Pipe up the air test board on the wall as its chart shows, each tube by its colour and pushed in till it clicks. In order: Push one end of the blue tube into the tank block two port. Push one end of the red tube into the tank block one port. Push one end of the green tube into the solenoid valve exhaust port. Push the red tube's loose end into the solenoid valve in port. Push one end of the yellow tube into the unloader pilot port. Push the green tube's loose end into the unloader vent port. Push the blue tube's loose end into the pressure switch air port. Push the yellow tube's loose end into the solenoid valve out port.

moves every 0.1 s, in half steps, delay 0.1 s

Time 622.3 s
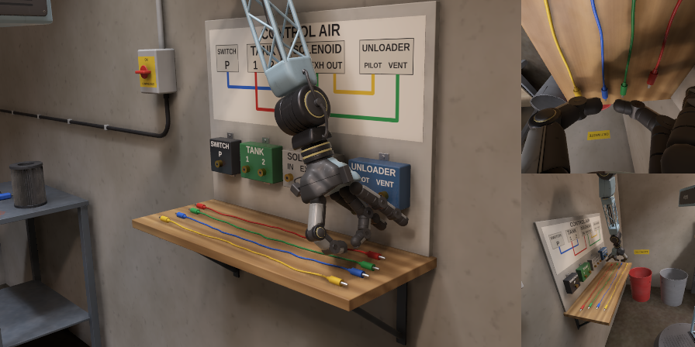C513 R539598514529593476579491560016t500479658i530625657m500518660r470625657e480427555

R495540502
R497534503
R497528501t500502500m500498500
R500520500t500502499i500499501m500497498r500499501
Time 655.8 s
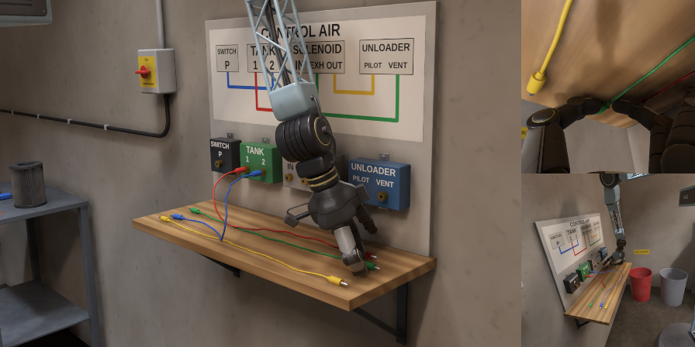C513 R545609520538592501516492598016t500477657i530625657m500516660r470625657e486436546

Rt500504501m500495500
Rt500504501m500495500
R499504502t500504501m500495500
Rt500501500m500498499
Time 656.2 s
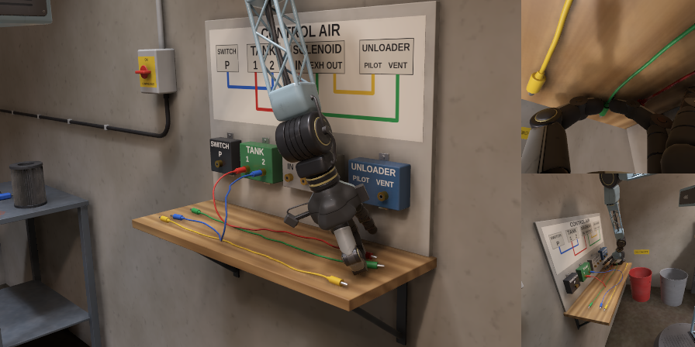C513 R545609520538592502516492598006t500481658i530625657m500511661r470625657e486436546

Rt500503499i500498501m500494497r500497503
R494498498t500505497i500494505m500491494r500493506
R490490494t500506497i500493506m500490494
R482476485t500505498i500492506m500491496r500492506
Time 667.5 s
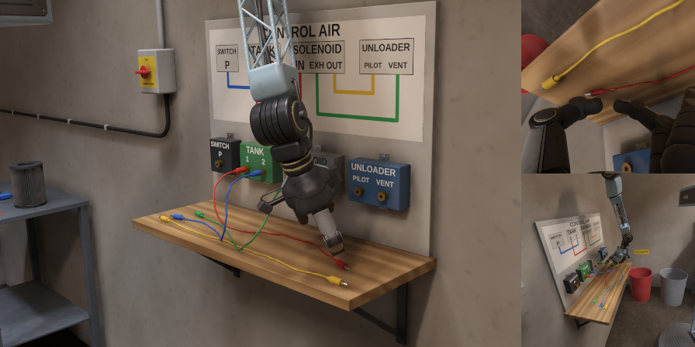C513 R532599524535592518486486598015t500479658i530624657m500518660r470625657e486426544

R488494487501548503500
R489496489501548503500
R488498491501546503500
R492498493501546503500
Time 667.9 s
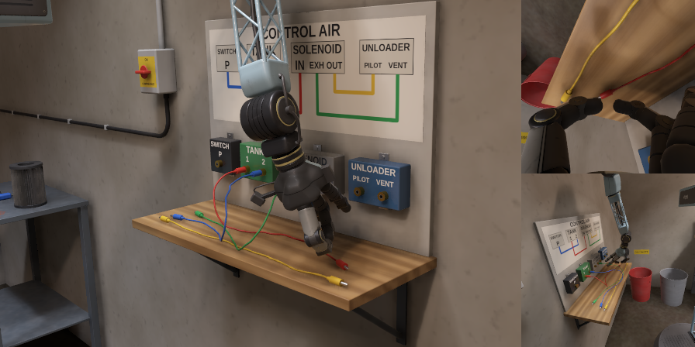C513 R529598520538592505526485595015t500479658i530624657m500518660r470625657e484423547

R496496494501548503500
R499496497499548502500
R500498500497546503500
R501500503497546503500
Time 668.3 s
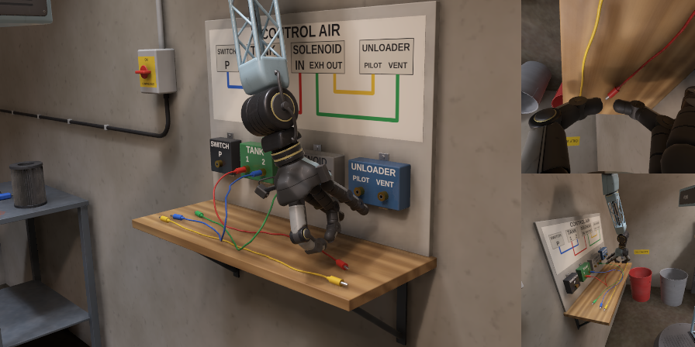C513 R528597519536593492557485581015t500479658i530624657m500518660r470625657e482422551

R506500507497546503500
R509500510494546504500
R514500514492546503500
R513500516491540501500
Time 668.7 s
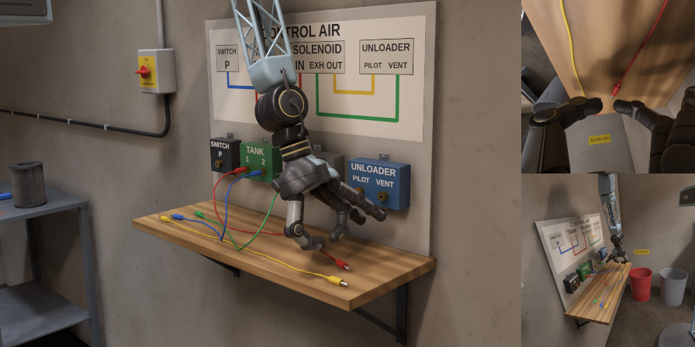C513 R529597520528593478582489557015t500479658i530624657m500518660r470625657e477423558

R512498513492532499500
R508498507496518500500
R503500503498506499500
R501500498
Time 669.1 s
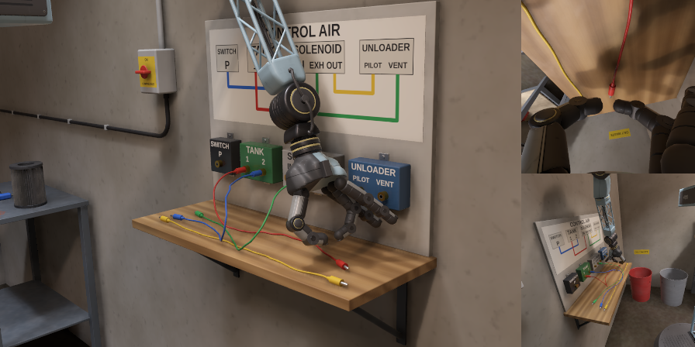C513 R531597522522592469591491540015t500479658i530624657m500518660r470625657e471428566

R500500500500500500500
hold
hold
R504508506500498500500
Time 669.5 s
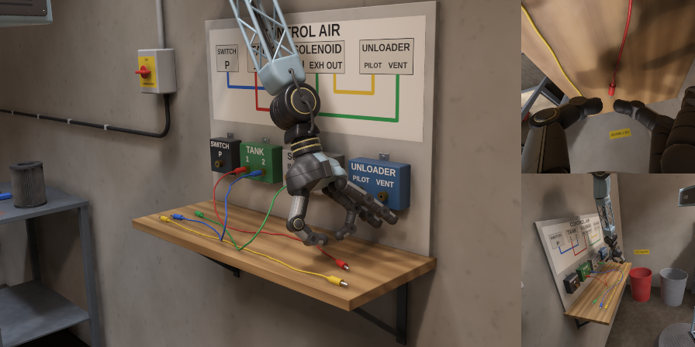C513 R532597522522592469591491539015t500479658i530624657m500518660r470625657e471429567

R508518512
R510526513500496500500
R511530511500496500500
R507532509500496500500
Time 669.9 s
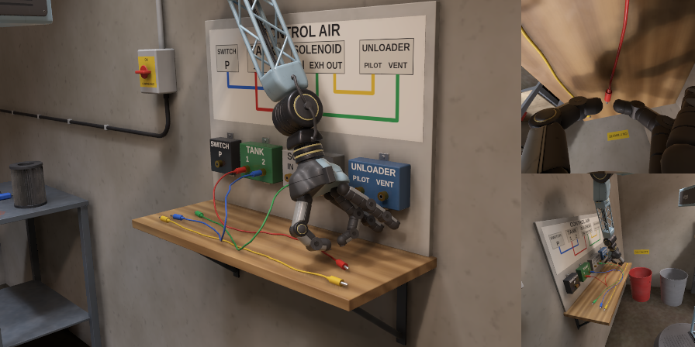C513 R533601524523592469591491541015t500479658i530624657m500518660r470625657e471432567

R503532508
R500528504
R500522500500498500500t500502500m500499500
R500514500t500505500m500495500
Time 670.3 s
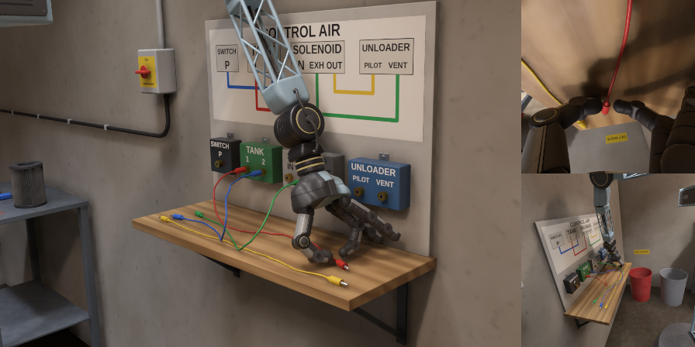C513 R534608525523592469590492543015t500479658i530624657m500518660r470625657e471439568

R500508500
hold
R502506501t500503501m500495500
Rm500495500
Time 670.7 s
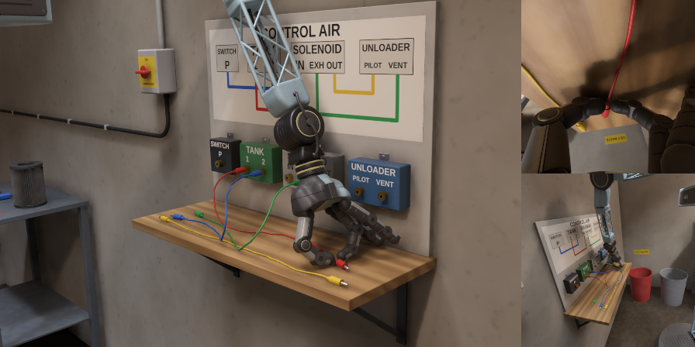C513 R534609525523592469590492543006t500484657i530624657m500514660r470625657e471440567

R500504500t500502501
Rt500503501m500495500
R502504501t500503501m500495500
R502498501t500499500m500498499
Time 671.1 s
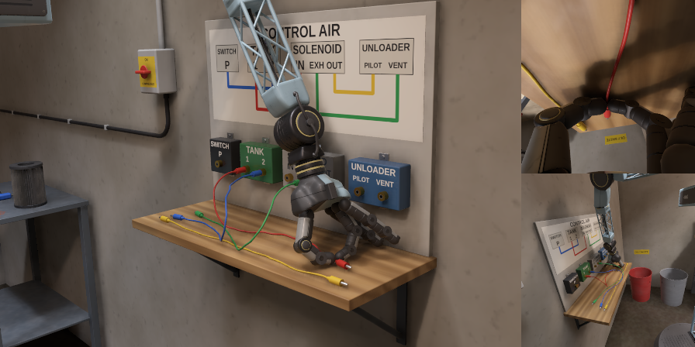C513 R534609525523592469590492543001t500486657i530624657m500510660r470625657e471440567

R502490501t500503499i500497503m500494496r500496504
R500476500t500505497i500493506m500490494r500493506
R498466499t500504499i500493506m500494497r500493506
R498474499i500492506m500495497r500492506
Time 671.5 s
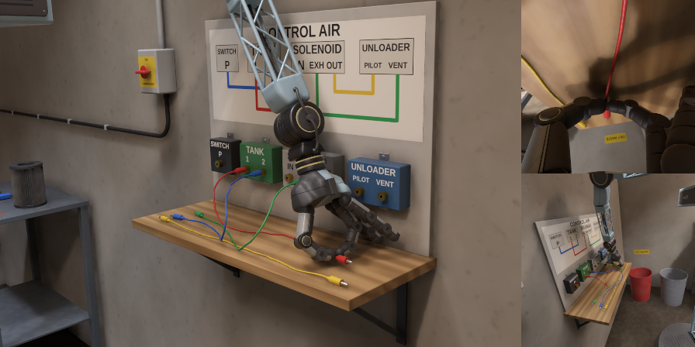C513 R534605525523592469590492543000t500486658i530621661m500509660r470620661e471438567

Ri500492506r500492506
Rt500503498i500492505r500492506
Ri500492505r500492505
R496498500
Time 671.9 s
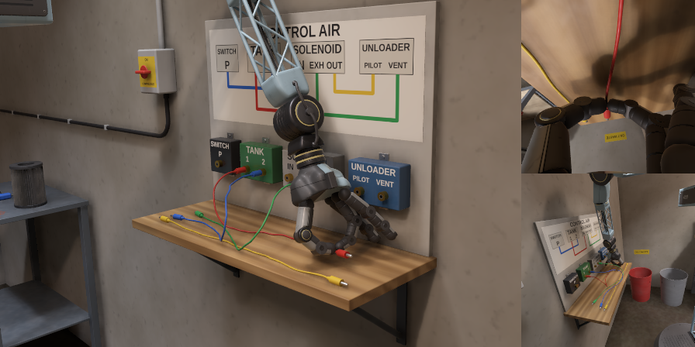C513 R534603525523592469590492543000t500486658i530611668m500509661r470612668e471435567

R478488500505494498500i500493504
R455474500510488497500r500495502
R432456503514480497500m500494497r500495503
R416444512517472496500t500504498i500495502m500493496r500494503
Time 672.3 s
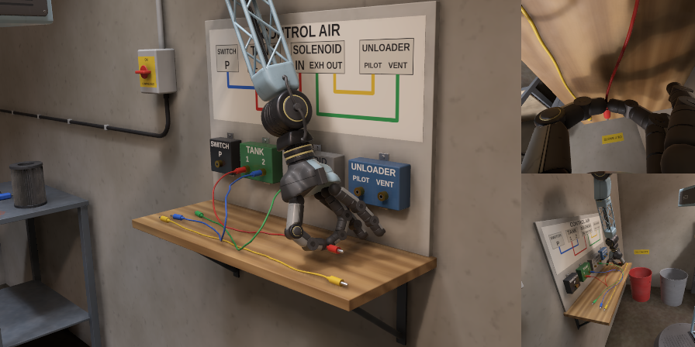C513 R528600525526593475587488548000t500486658i530604672m500509661r470605671e472429566

R415436520517468494500t500505497i500494503m500492495r500494503
R419434531516466493500i500494503m500493496r500494503
R432436542513462494500t500505497i500496502m500492495r500495503
R445440553510458495500t500506497i500497502m500491495r500496502
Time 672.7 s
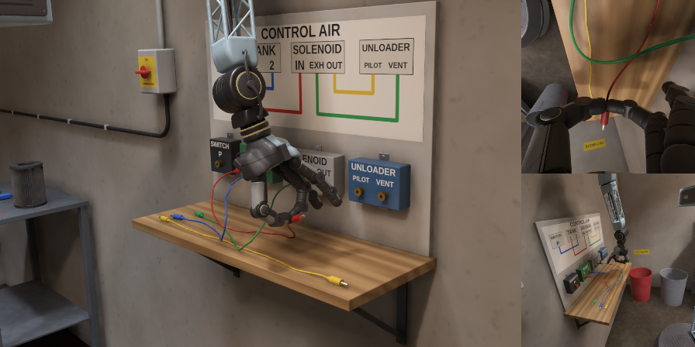C513 R511586531535593493572478566000t500487658i530598675m500507660r470598674e472410560

R458448563508454497500
R465458566505452498500i500498501
R473468564501450498500
R477474564499450497500
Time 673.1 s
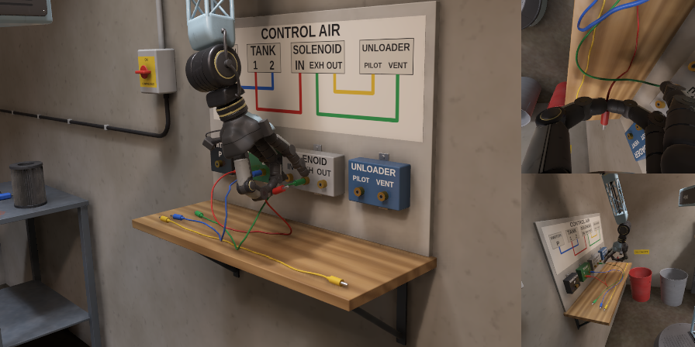C513 R502576544537592510546472585000t500487658i530595676m500507660r470595676e467399560

R480484557498448499500
R483492554498448499500
R488500547498448499500
R491506546496448499500
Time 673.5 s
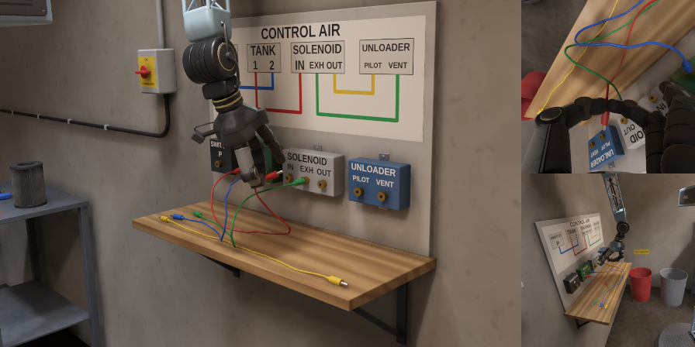C513 R498573557532592522510474596000t500487658i530595676m500507660r470595676e462395563

R495510541496448500500
R499514540496446500500
R503516536497446503500
R508516535497448503500
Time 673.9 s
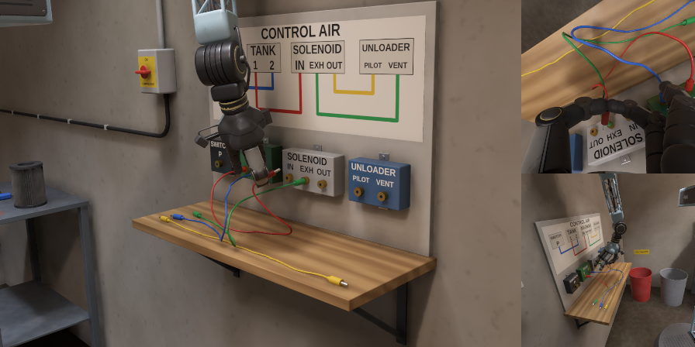C513 R496575566522593529472477593000t500487658i530595676m500507660r470595676e463396562

R512514529499454504500
R516514526499462504500
R517510517499472502500
R513506511501482503500
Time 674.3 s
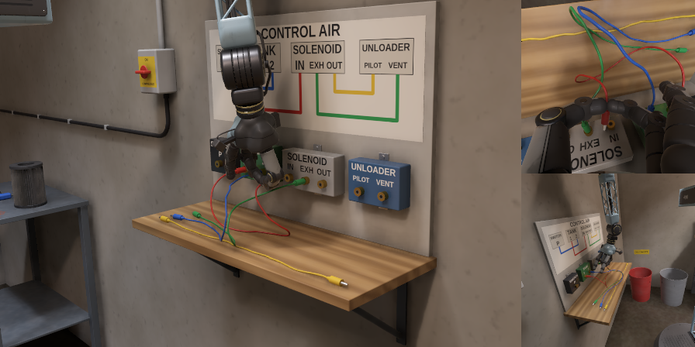C513 R499578572509594533444478580000t500487658i530595676m500507660r470595676e470399555

R504502506502492501500
R504500501500498500500
Rt500504498m500493496r500499500
Rt500503499i500501499m500495498r500501500
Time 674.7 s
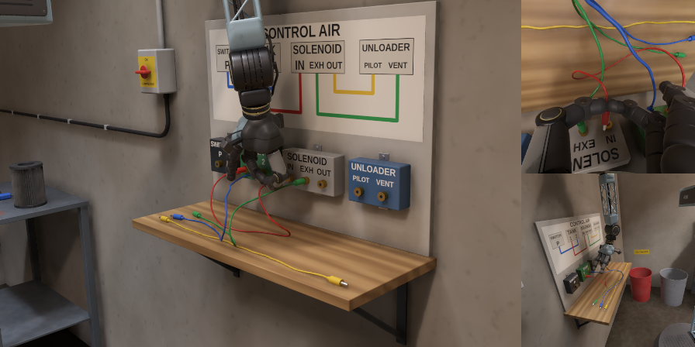C513 R500579573507594533440477577000t500487658i530595676m500507660r470595676e473399552

Ri500504498r500504498
R498502499496494505500i500506497r500506498
R498504499493488508500m500495497r500505497
R504506500490486509500i500504498e527502459
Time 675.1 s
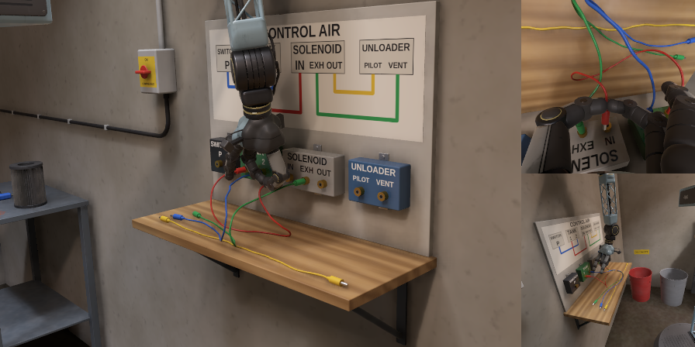C513 R499579574504595532438478575000t500487658i530599674m500507661r470599674e474399550

R504506501491488507500t500504497i500500501m500493496r500499500
R500504504491488507500t500505497i500497501r500497501e489506522
R501504503491486507500t500503498i500497501m500495497r500498501
R501508503487484510500i500500499r500501500
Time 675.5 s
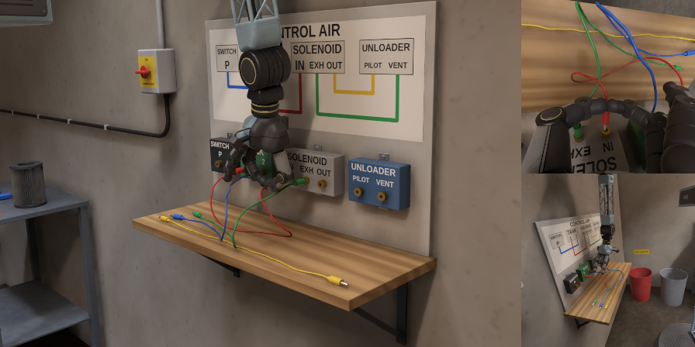C513 R500580574496597525432479571000t500487658i530599674m500507660r470599674e477400547

R500508500488486508500i500503499
R499504502t500504498m500494497
R500500500497498501500t500503498i500499501m500495497r500498501
Ri500499500r500499500
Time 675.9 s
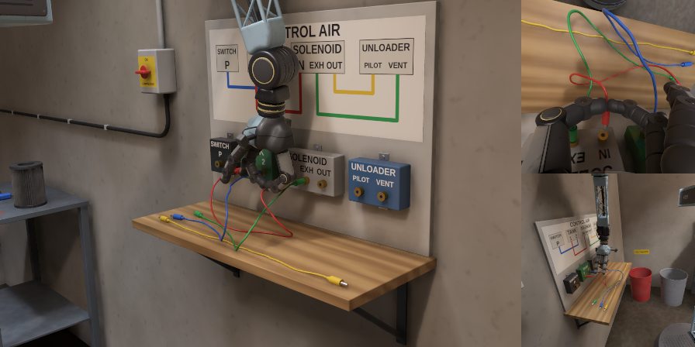C513 R500582574490598519428480566000t500487658i530601673m500507661r470601673e470403559

Ri500501500r500501500
Rt500504498i500499500m500493496r500499501
Rt500503498m500495497r500498501
Ri500499500r500499500
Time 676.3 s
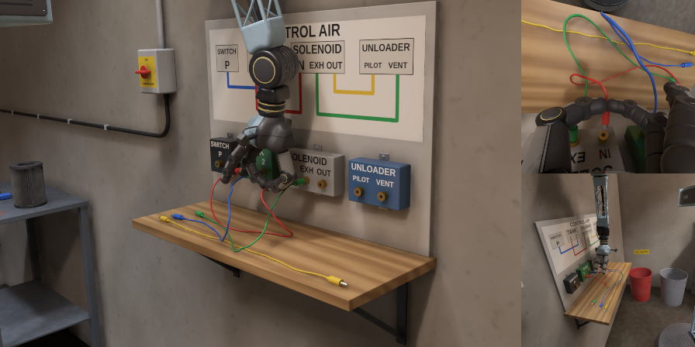C513 R500581574490598519428480566000t500487658i530600674m500507660r470601674e469404560

Ri500502499r500501499
R501500503499502502500i500503499
R503498508499506502500
R508498512499508502500
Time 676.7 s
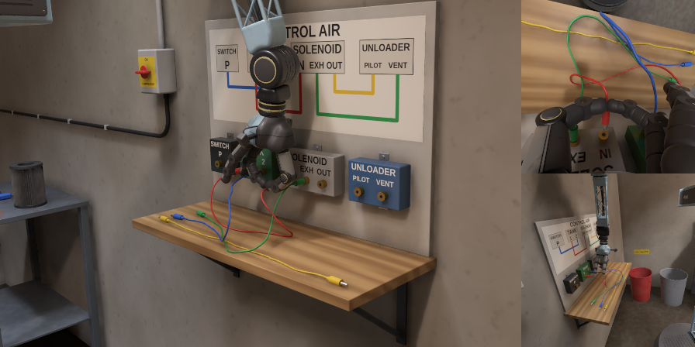C513 R500581574490598518429480567000t500487658i530600673m500507661r470601673e469404560

R511498511t500504498m500494497
R512500509i500497501m500493496r500497501
R510500508t500505497i500495502m500492495r500495502
R508500507i500495502m500491495r500494503
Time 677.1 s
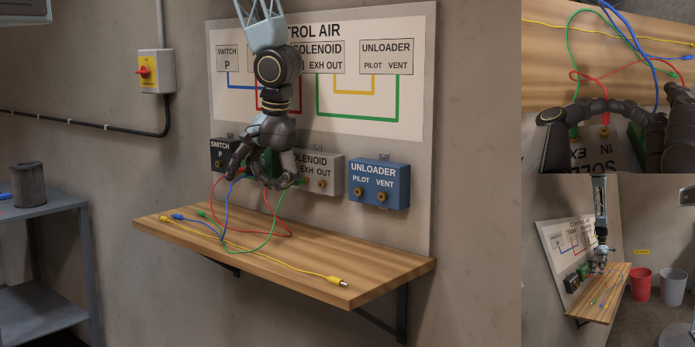C513 R502581576489598518431479569000t500487658i530600674m500507661r470602672e467405562

R507502505t500506496m500490494
R506502502i500497501
Ri500498501r500494503
R504498501
